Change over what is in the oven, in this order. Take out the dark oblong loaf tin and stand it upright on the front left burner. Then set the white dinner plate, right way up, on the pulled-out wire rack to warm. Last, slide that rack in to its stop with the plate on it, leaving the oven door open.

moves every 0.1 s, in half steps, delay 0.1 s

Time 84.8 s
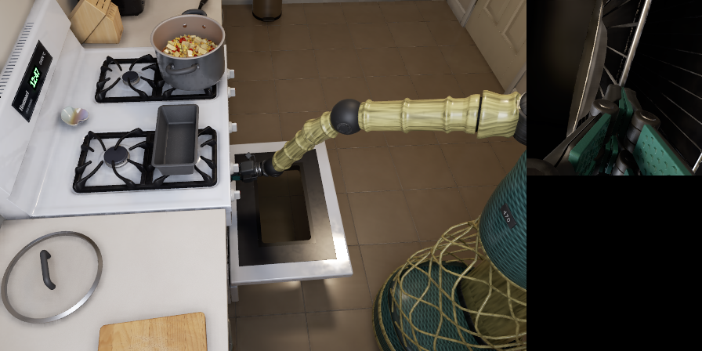C554 R460847509402521494521598501000e572731485

hold
hold
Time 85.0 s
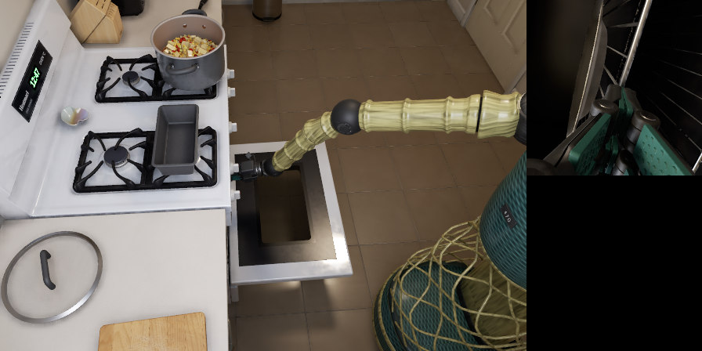C554 R460847509402521494521598501000e572731485

R500500498
hold
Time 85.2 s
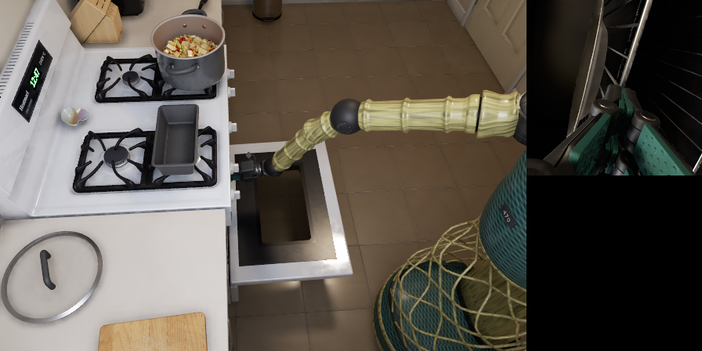C554 R460847509402521494521598501000e571731485

hold
R514500499
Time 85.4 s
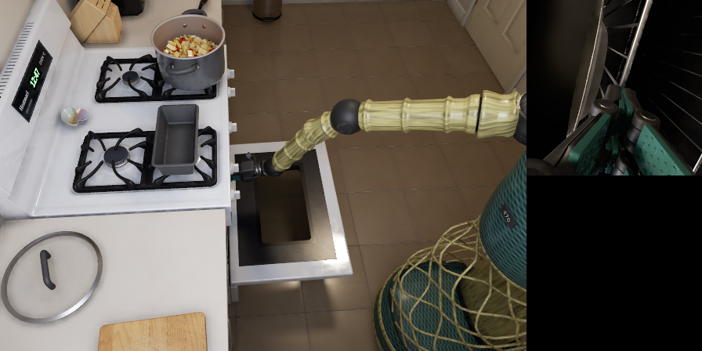C554 R460847509402521494521598501000e571731485

R533498500500500500518
R557492502
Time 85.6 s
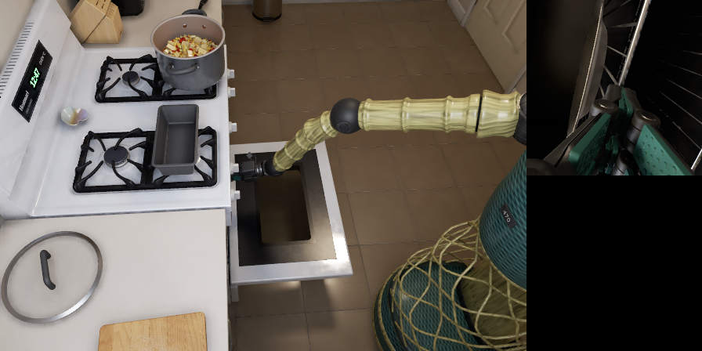C554 R462847509402521494521598501000e571731485

R574486503500500500540
R589482506500500500534
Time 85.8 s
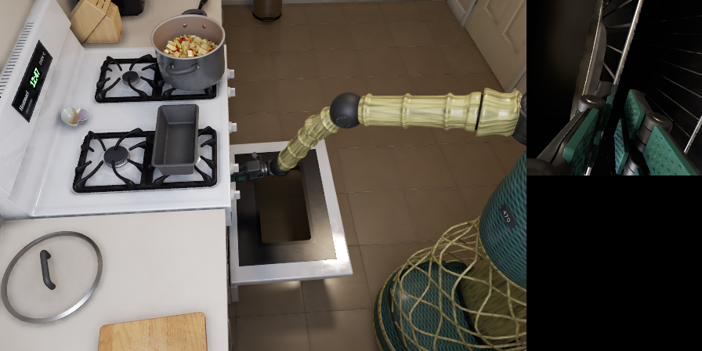C554 R469846509402521495521598501024e570726487

R597480507500500500540
R601478506500498500530
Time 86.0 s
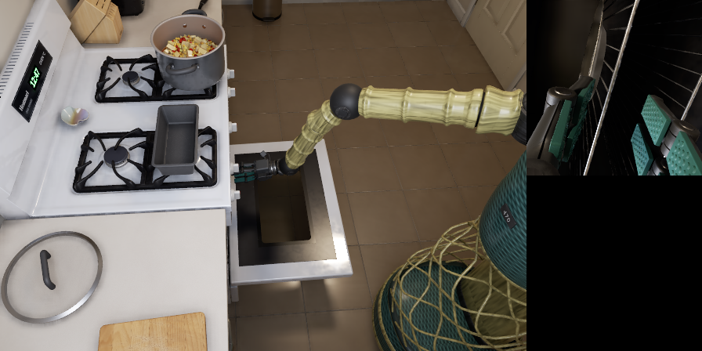C554 R479844510402521495521598501051e570720491

R601476506500498500540
R592478505500498502524
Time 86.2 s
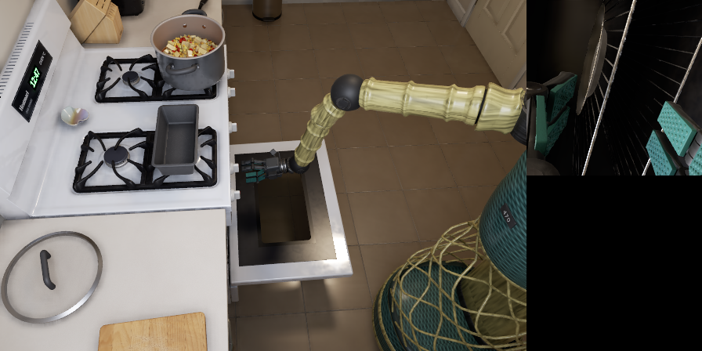C554 R490842511402521495521598501082e570714495

R582482503500498502522e506472523
R562486503e502482512
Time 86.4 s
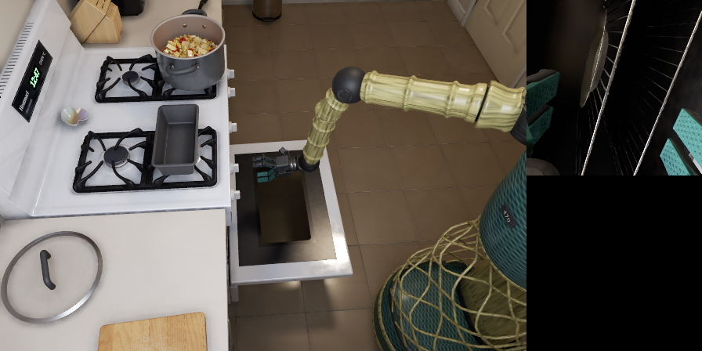C554 R499840511402521495521598501105e571710498

R541490503500500500500e501486508
R520496500e504498509
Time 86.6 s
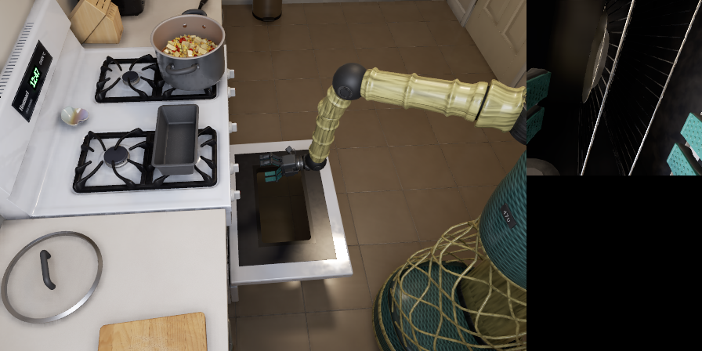C554 R505838512402521494521598501112e571708500

Re503500506
hold
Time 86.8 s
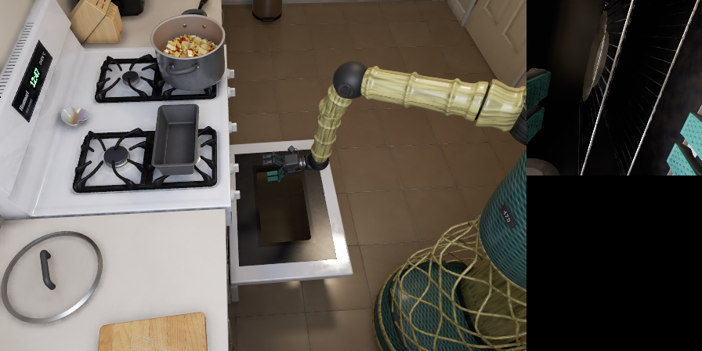C554 R507838512402521495521598501112e571707501

hold
hold
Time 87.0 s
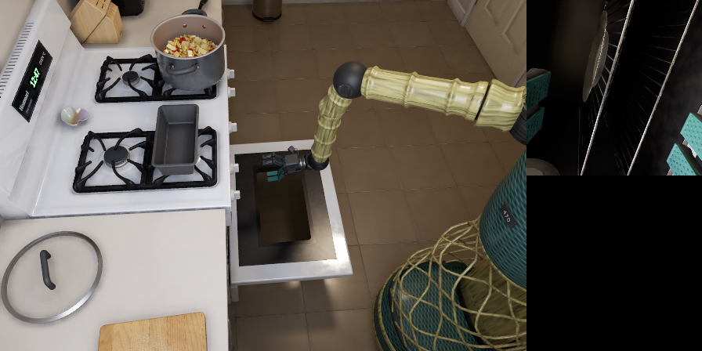C554 R507838512402521495521598501112e571707501

hold
hold
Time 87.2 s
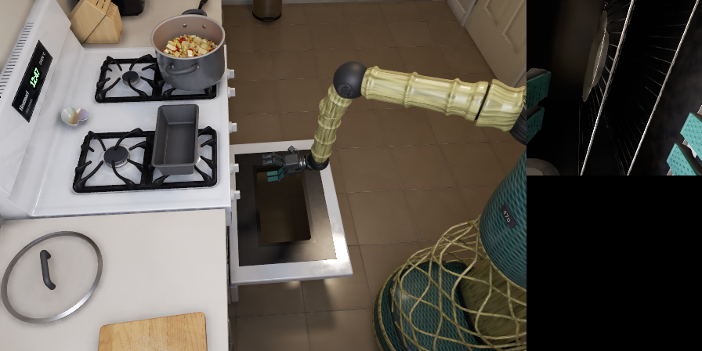C554 R507838512402521494521598501112e571707501

R500500498
hold
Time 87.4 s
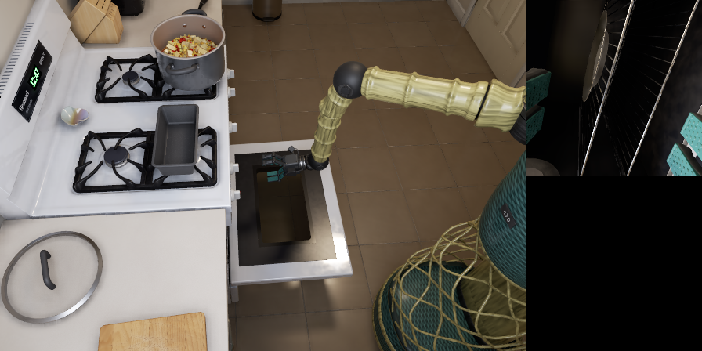C554 R507838512402521494521598501112e571707501

hold
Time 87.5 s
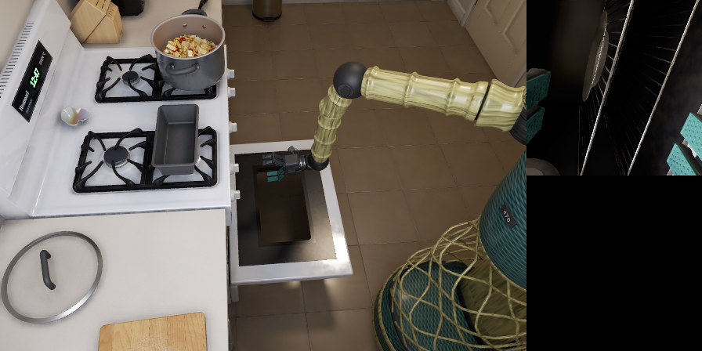C554 R507838512402521494521598501112e571707501

hold
hold
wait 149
done
